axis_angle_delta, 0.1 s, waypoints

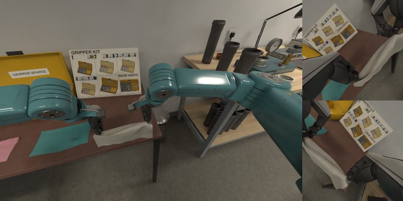R 466 -82 136, -17 -1 -99, 98 11 -17, 0, tips 14 42 124, 22 50 125, 5 51 125. L 458 104 134, -19 0 -98, -98 10 18, 0, tips 15 -40 125, 21 -51 126, 5 -48 124. Base. Head -14 41. Camera 170 -21 498, 73 -19 -66, -25 -97 0

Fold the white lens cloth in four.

right position: -2.4 -0.1 -1.2; rotation: -0.05 1.00 -0.07 3.2; thumb: 0.6 3.5 -1.9; index: -0.4 -2.5 -1.3; middle: 0.0 -1.2 -0.7
left position: -2.3 0.0 -1.1; rotation: 0.30 -0.89 0.33 1.6; thumb: 0.5 -3.8 -2.1; index: -0.4 2.6 -1.3; middle: 0.0 0.9 -0.5
base: 0.0 0.0 0.0
head: -0.1 0.0
